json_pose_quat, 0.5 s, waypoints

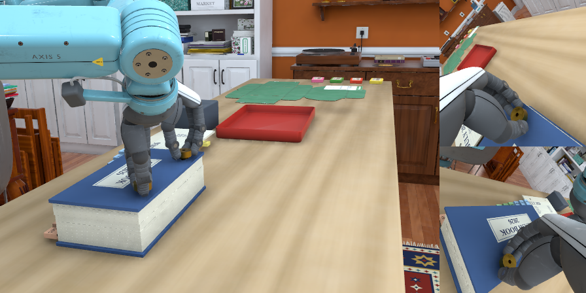R 570 -80 88, -1 1 -100, -51 86 1, 18, tips 14 30 124, 24 63 125, 6 64 125. L 567 81 89, 0 0 -100, -33 -94 0, 18, tips 15 -30 124, 24 -64 125, 6 -63 125. Base. Camera 865 -625 309, -30 91 -27, 95 31 -2
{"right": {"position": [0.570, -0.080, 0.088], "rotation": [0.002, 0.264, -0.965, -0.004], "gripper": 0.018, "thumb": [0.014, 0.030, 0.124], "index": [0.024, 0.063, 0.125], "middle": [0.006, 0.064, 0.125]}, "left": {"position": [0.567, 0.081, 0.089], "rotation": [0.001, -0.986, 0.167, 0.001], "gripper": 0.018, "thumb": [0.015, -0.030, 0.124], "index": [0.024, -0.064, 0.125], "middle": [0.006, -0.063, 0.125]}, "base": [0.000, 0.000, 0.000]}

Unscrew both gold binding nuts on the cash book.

{"right": {"rotation": [0.001, 0.263, -0.965, 0.001], "gripper": 0.029, "thumb": [0.014, 0.023, 0.124], "index": [0.024, 0.070, 0.125], "middle": [0.006, 0.070, 0.125]}, "left": {"position": [0.566, 0.081, 0.089], "rotation": [0.001, -0.986, 0.169, 0.001], "gripper": 0.030, "thumb": [0.015, -0.024, 0.124], "index": [0.024, -0.071, 0.125], "middle": [0.006, -0.070, 0.125]}}
